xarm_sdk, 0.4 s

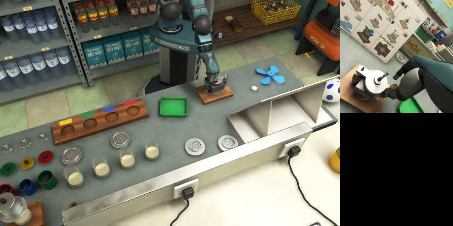R 429 358 913, -1 0 -100, 74 67 -1, 18, tips 19 22 124, 15 67 125, 7 43 74. Base. Camera 1288 556 1784, -56 -26 -79, -41 91 0
arm.set_servo_cartesian([429.5, 357.8, 912.9, -179.5, -0.1, 132.1])
arm.set_gripper_position(160)
arm.move_thumb(19.4, 22.3, 124.4)
arm.move_index(15.3, 67.4, 125.2)
arm.move_middle(6.6, 43.3, 74.2)
base.move(0.0, 0.0, 0.0)

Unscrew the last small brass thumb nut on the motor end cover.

arm.set_servo_cartesian([424.8, 344.8, 915.8, -179.9, 0.1, 131.7])
arm.set_gripper_position(136)
arm.move_thumb(14.2, 25.7, 124.4)
arm.move_index(15.2, 68.6, 125.1)
arm.move_middle(6.6, 43.2, 74.3)
base.move(0.1, 0.0, 0.0)
